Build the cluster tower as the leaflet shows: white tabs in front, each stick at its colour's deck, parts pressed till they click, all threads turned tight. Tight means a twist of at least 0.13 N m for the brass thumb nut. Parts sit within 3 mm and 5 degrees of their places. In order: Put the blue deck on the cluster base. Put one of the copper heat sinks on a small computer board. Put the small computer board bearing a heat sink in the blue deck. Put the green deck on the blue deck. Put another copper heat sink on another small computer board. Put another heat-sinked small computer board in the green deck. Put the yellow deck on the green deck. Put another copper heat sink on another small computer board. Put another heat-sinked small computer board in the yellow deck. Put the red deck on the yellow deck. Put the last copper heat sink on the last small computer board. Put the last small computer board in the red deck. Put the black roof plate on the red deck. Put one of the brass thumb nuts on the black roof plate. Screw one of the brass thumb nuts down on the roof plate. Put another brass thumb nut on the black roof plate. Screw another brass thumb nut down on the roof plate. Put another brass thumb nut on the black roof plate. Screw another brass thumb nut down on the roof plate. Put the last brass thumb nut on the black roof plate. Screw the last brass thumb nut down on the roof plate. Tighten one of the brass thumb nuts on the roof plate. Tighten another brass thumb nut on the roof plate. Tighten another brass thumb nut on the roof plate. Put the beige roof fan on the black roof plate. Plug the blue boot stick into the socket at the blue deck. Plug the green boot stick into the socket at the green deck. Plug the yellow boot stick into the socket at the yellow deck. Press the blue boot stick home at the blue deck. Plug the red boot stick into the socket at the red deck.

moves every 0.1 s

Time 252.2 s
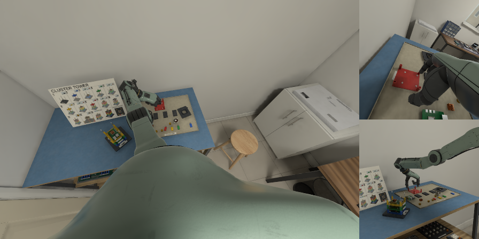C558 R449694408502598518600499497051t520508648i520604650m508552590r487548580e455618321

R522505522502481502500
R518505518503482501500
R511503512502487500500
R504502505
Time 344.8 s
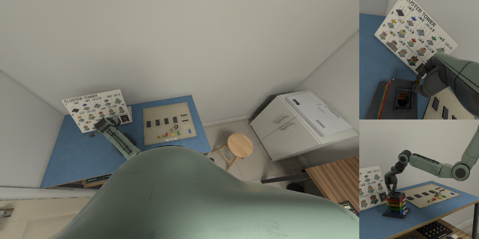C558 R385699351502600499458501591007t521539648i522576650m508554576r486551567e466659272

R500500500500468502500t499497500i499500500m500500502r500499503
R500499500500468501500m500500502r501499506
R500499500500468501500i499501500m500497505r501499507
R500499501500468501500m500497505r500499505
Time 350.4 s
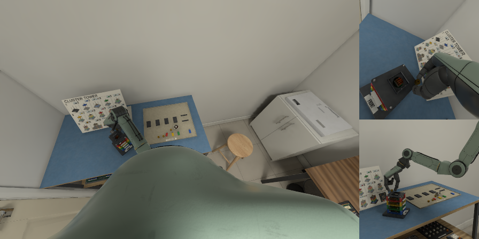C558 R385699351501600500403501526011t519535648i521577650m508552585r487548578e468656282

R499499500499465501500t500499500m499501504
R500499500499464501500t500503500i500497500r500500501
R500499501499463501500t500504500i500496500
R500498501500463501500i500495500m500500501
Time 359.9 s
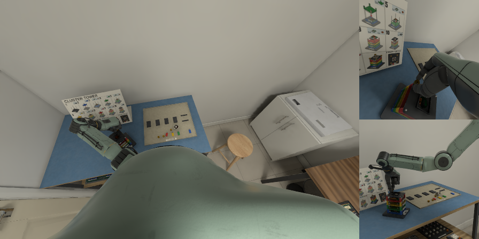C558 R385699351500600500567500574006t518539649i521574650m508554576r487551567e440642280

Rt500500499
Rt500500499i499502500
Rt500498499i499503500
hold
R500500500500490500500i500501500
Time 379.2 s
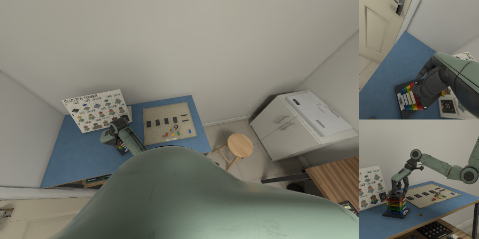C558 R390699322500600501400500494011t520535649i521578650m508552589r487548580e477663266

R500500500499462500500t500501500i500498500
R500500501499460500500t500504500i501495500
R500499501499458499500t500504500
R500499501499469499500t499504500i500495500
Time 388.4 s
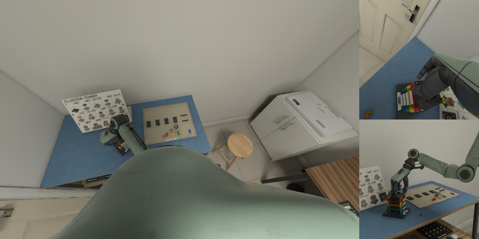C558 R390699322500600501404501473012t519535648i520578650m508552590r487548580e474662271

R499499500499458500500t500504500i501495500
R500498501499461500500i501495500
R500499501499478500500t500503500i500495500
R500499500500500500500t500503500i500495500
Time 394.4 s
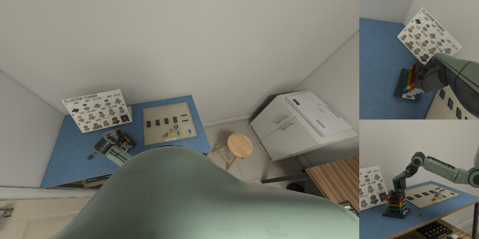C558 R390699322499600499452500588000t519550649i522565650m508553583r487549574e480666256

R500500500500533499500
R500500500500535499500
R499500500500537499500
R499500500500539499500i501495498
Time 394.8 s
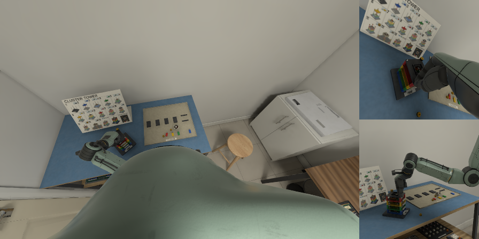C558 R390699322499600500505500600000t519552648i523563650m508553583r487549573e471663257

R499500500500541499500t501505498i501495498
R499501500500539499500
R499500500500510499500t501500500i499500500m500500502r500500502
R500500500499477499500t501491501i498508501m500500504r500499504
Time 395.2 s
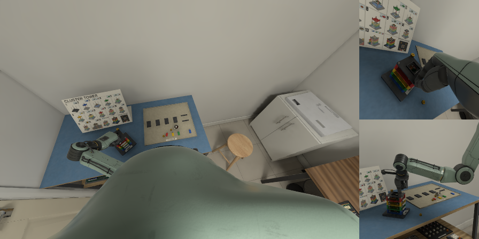C558 R390699322500600501534500594000t519552648i523562649m508553584r487549574e460659260

R502500500499462499500t501483501i498515501m500500506r500499506
R502500499500460500500t500483501i498514501m500500505
R501500500500460501500t500490500
R499501500500462501500
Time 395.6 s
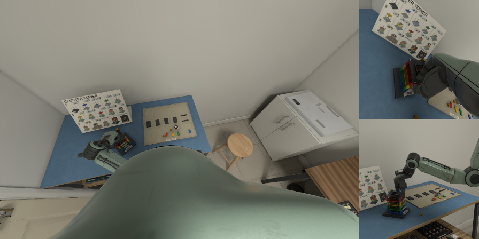C558 R390699322500600500476500597011t519535649i521577651m508553589r487548579e473664257

R499500500500465500500
R500500500500466500500
R501500500500466501500
R501500500500467501500
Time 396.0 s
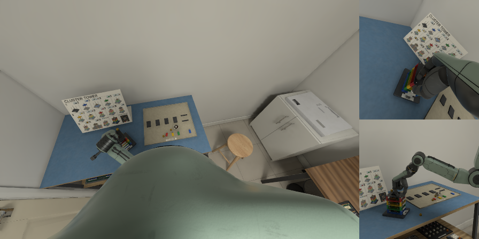C558 R390699322501600500432501573011t520535648i520577651m508553590r487548579e480666256

R500500501500468501500
R500500501500471501500
R499499501500482501500
hold
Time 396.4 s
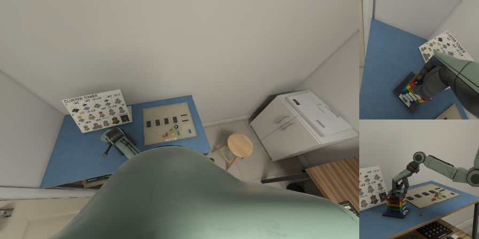C558 R390699322500600501411500546011t520535648i520577651m508553590r487548579e481666258

hold
hold
hold
R501500500499486500500
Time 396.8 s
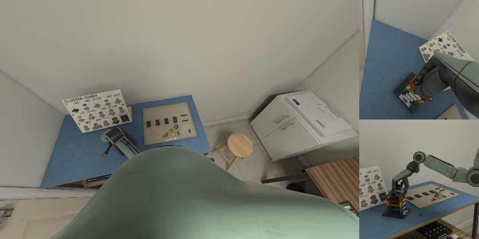C558 R390699322500600500410500544011t520535648i520577651m508553590r487548579e481665259

R501501500500472500500
R500500501500467500500
R500500501499465500500
R500500501499463500500
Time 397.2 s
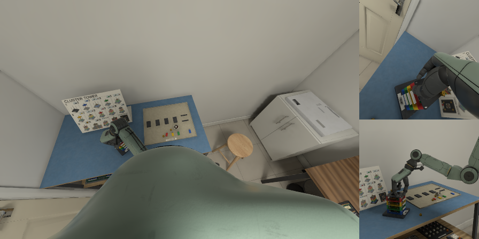C558 R390699322500600500400500494011t520535649i520577651m508553590r487548579e477663266

R500500500500462500500t500502500i501497499
R500499500500460500500t500505500i501493500
R500499500499457499500t500505500i501494500
R500499501499469499500t500504500i500495500
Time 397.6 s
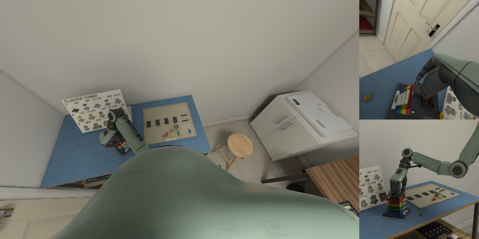C558 R390699322500600501421500439004t520539649i522571650m508553590r487548579e467657279

R499500501499489500500t500504500i501494500
R500500500499511500500t500504500
R501499499500531500500t500504500i501494500
R501499499500540500500t499504500i500495500
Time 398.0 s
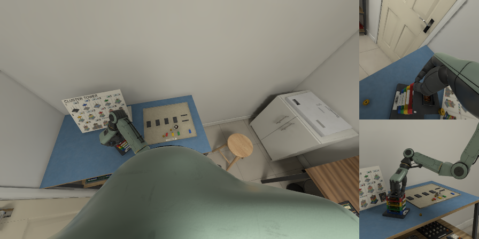C558 R390699322500600500408500460000t520544649i522565651m508553590r487548579e469658277

R501500499500540500500t500504500
R500500500500539500500t500504500i500498499
R500501500501537500500t500505500
R500501500501535500500t500502499i500497499
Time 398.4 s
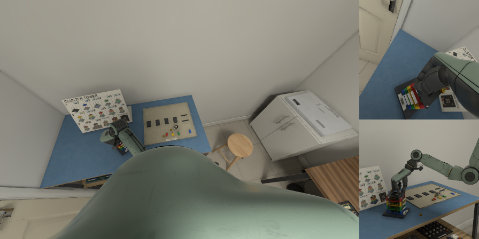C558 R390699322500600499401501516000t519546649i522562650m508553590r487548579e478664265

R501500500501534500500t500503499i500498500m500500499r500500499
R501500501501533500500i500499500
R501501500501532500500t501505499i501496499m500500498r500500498
R501501500501532500500i501492498m500500496r500500497
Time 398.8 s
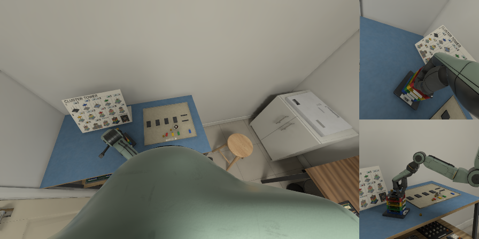C558 R390699322500600499421500562000t519547649i523563651m508553588r487549578e481666258

R500501500501532500500i501491497r500500497
R500501500500532500500t500504499i500496499m500500496r500501497
R501501500500532500500
R501501500500532499500r500501498
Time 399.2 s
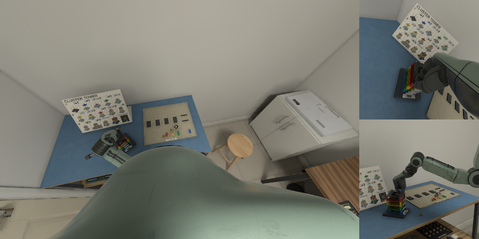C558 R390699322499600500460500592000t519547649i522563650m508553583r487549574e479665256

R500501499500534499500i501492498m500500499
R499501499500537499500
R499501499500538499500
R499501499500540499500t500502499i501500500r500500501
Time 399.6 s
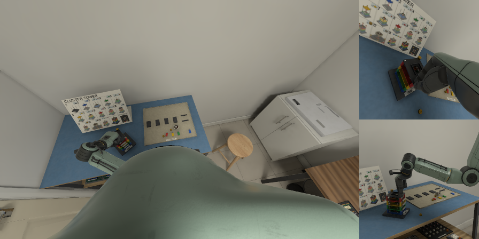C558 R390699322499600500515500599000t519546649i523561650m508553583r487550573e468663258

R499501499499542499500t500502499i500501500m500500502r500499502
R500501500499521499500t501500499i500503501m500500503r500499503
R500501500500486499500t500495499i498512502m500500504r500499503
R501500499500464499500t500490500i498515501m499500505r500500504
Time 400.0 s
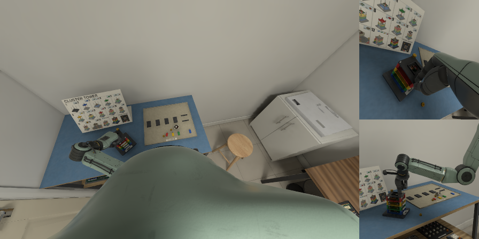C558 R390699322500600500526499597000t519543648i522566651m508553586r487549577e462660259

R502499499500459500500t500489500i498515500
R501500500500460500500i498515499r500500502
R499501501500462500500i499506499m500500501
R498501501500464501500i499501499
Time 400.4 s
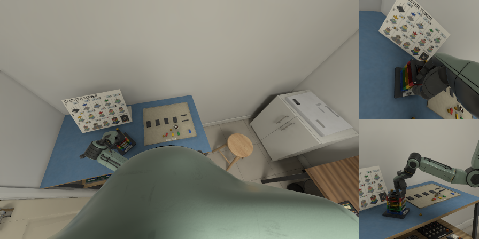C558 R390699322501600500468500595012t519534648i520578650m508553590r487549579e475665256

R498500500500465501500i500501500
R500499500500466501500
R501499500499467501500t500501500
R500499501499467501500
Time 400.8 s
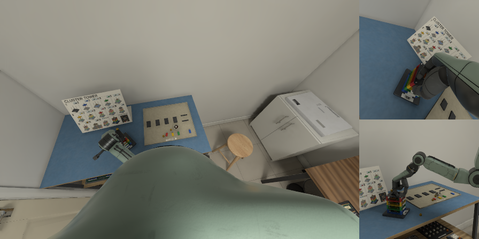C558 R390699322501600500426501567012t519534648i521578650m508553590r487549579e481666256

R499500501500467501500
R499500501500467501500
R500499501500467501500
R500499500500467501500
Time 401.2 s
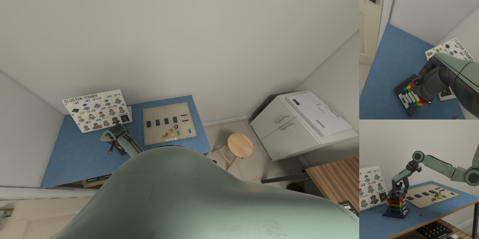C558 R390699322500600501403500523012t519535648i521578650m508553590r487549579e480665261

R500499500499466500500
R500499501499464500500
R499499501499462500500
R500500501500460500500t500503500i500496500
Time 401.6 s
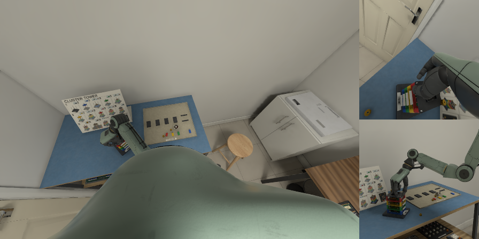C558 R390699322500600501405501469012t519535648i521578650m508553590r487549579e473661272

R500499501500457500500t500504500
R500498501499465500500i500496500
Rt500503500i501496500
R500500500499507500500t500503500i501496500
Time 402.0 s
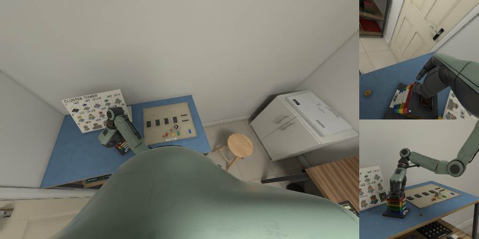C558 R390699322500600500423500437004t519539648i521573650m508553590r487549579e466655281

R500500499500527500500t500503500i500496500
R501499499500539500500t500503500i500496500
R501499499500541500500t500498500i500496500
R500500500500539501500i501495500
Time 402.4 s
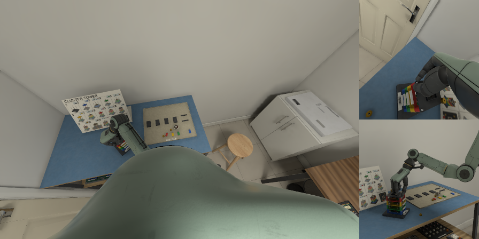C558 R390699322501600499401501487001t519541648i522568650m508553590r487549579e473661272

R499500500501537501500i501495500
R499500500501535500500t500499500i500495500
R500500500501533500500t500505499i500496498m500500499
R500500500501533501500t501507498i501495497m500500497r500500497
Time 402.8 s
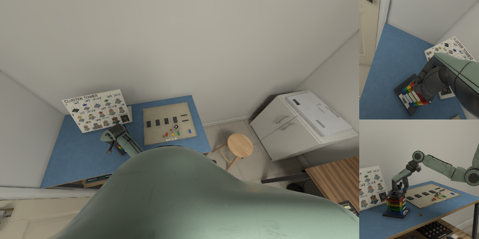C558 R390699322500600499408501538000t519541648i522564650m508553589r487549579e480665261

R501500500501533501500t501508499i501494498m500500496r500500496
R501500500501532500500m500500496
R500500500501532500500i501496499m500500496r500501497
R500501500500532500500t500504499i501495498m500500496r500501497
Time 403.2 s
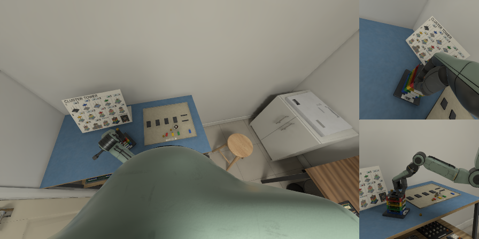C558 R390699322499600500437500578000t520546648i523561649m508553584r487549574e481666256

R501501500500532499500t500501500i500498500m500500497r500501497
R500501500500532499500
R500501500500534499500
R500502500500536499500t500503499i500497499r500500501
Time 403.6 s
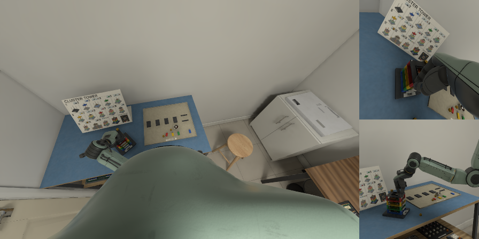C558 R390699322499600500476500597000t520545648i523561650m508553582r487550572e475665256

R500502500500538499500t500504499
R500501499500540499500m500500501
R500501499499542499500
R500501499499526499500t500502500i500499500
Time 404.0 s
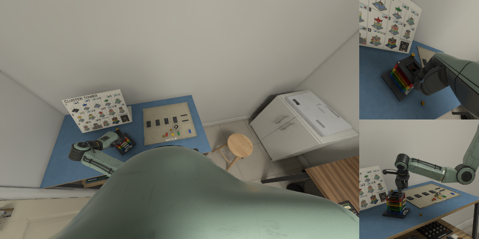C558 R390699322499600501541500591000t520545648i523561650m508553582r487550573e461660260

R499501499499492499500t500498500i499505500m500500503r500499502
R500501500499467499500t500492500i498514501m500500506r500499505
R502500499500460500500t500490500i498516501m500500506r500499506
R502500499500460500500i498517500m500500504
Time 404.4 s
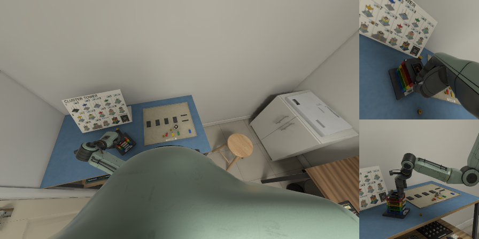C558 R390699322500600500498500600007t519537648i521574651m508553589r487549579e468663258

R500501500500461500500i499508499
R498500501500463501500
R499500500500465501500i500501499
R500500500500466501500
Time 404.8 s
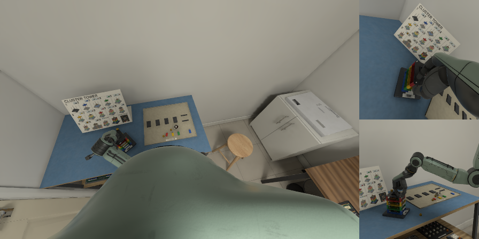C558 R390699322501600500447501585012t520535648i520578650m508553589r487549580e479665256

R500499500500467501500i500499500
R500499501500467501500
R500500501500467501500
R500500501500468501500
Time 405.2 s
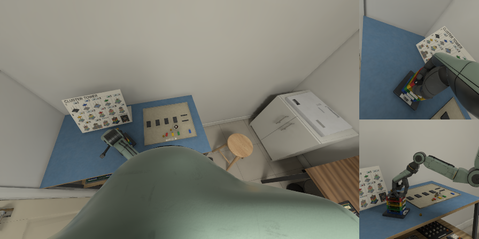C558 R390699322501600500413500549011t519535648i521578650m508552589r487549580e481666258

R500499501500468501500
R500499500499467500500
R500500500499465500500
R499499501499463501500
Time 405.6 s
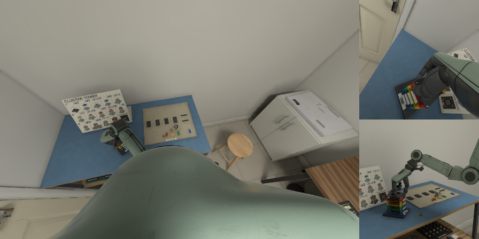C558 R390699322500600500400500500011t519535648i521578650m508552589r487549580e478664265

R499499501500463500500t500499500i500501500
R500499501500461500500t500503500i500497500
R500499501499458500500t500504500i500496500
R500499501499462500500i500496500
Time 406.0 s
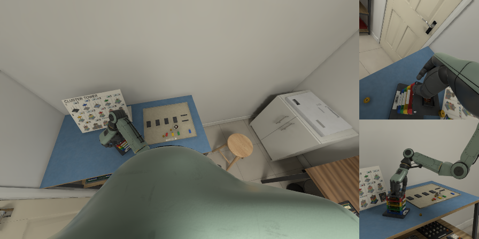C558 R390699322500600501418500443007t520537648i521575650m508552589r487549580e469658278

Rt500504500i501496500
R500499500499502500500t500503500i501496500
R500499499500523500500t500503500i501496500
R501499499500538500500t500503500i500496500
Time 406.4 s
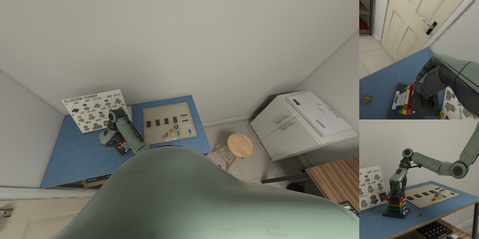C558 R390699322500600500415500448002t520541648i522571650m508552589r487549580e468657278

R501500499500541500500t500503500i500496500
R500500500500539500500t500504500i500496500
R499500501500535501500t500504500i501495500
R499500500501522501500t500504500i501495500
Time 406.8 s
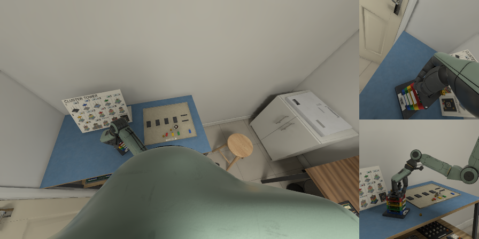C558 R390699322500600499400500507000t520546648i522565650m508552589r487549580e477663266

Rt499504500
Rt500504500i500501500
R501500501500500500500t500500499i500498499
R500500501500503500500t501504498i501492498m500500499r500500499
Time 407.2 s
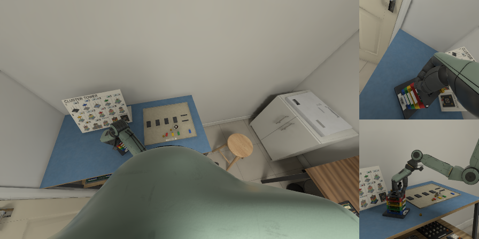C558 R390699322500600500401500511000t520548648i522565651m508552589r487549580e478664264

R500500500500514500500t500504498m500500497r500500497
R501500499500526500500m500500496r500500496
R501500499500531500500t500502500i500496499m500500496r500500496
R501501500500532500500m500500496
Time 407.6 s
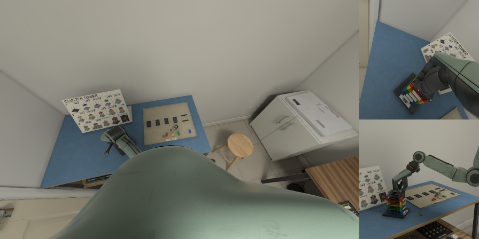C558 R390699322500600500409500542000t520547648i522563650m508553585r487549576e481665260

R501501500501532500500t500504499i500495498r500501498
R500501500501532499500i501495499
R500501500500532499500
R501501500500532500500i500498499m500500501
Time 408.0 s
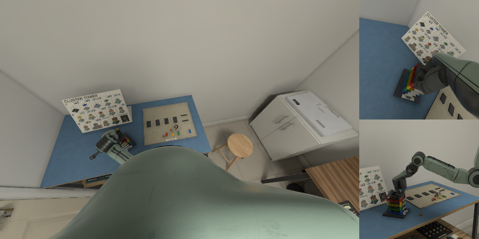C558 R390699322500600500445500583000t519547648i523562650m508553583r487550574e481666256

R501501500500532500500m501500500
R500501500500533499500i501495498
R500501500500536499500m500500499
R499501499500538499500
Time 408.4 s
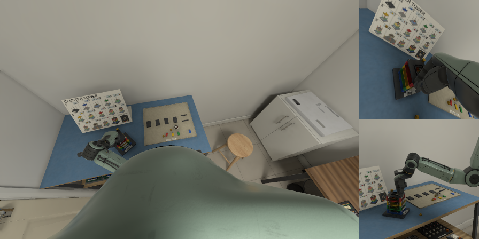C558 R390699322499600500495500600000t519548648i523563650m508553582r487550574e473664257

R499501499500540499500i501495499
R499501499500542499500
R499500500500532499500t500503499i500496499
R499500500499499499500t500498500i499502500m500500502r500499502
